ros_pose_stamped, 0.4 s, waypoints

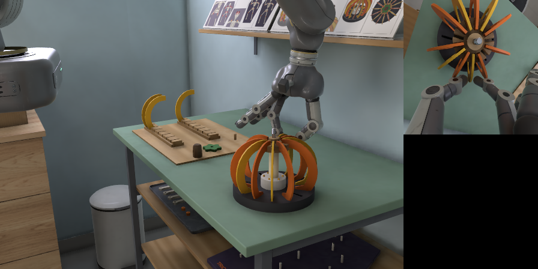R 663 66 115, -11 6 -99, -62 78 12, 11, tips 0 -18 176, 30 122 160, 0 16 178, -30 120 161. Base. Camera 232 -800 414, 23 93 -29, 97 -25 -3
pose: {position: {x: 0.6629, y: 0.0663, z: 0.1149}, orientation: {x: 0.329, y: -0.942, z: -0.049, w: 0.041}}
gripper: {position: 0.0108}
thumb: {thumb_x: 0.0000, thumb_y: -0.0182, thumb_z: 0.1761}
index: {index_x: 0.0303, index_y: 0.1218, index_z: 0.1597}
middle: {middle_x: 0.0000, middle_y: 0.0159, middle_z: 0.1780}
ring: {ring_x: -0.0303, ring_y: 0.1199, ring_z: 0.1612}
base: {forward: 0.0000, left: 0.0000, turn_left: 0.000}

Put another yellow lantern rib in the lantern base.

pose: {position: {x: 0.6629, y: 0.0663, z: 0.1169}, orientation: {x: 0.329, y: -0.942, z: -0.050, w: 0.041}}
gripper: {position: 0.0110}
thumb: {thumb_x: 0.0000, thumb_y: -0.0181, thumb_z: 0.1761}
index: {index_x: 0.0303, index_y: 0.1249, index_z: 0.1570}
middle: {middle_x: 0.0000, middle_y: 0.0157, middle_z: 0.1780}
ring: {ring_x: -0.0303, ring_y: 0.1240, ring_z: 0.1571}
base: {forward: 0.0005, left: 0.0001, turn_left: 0.000}
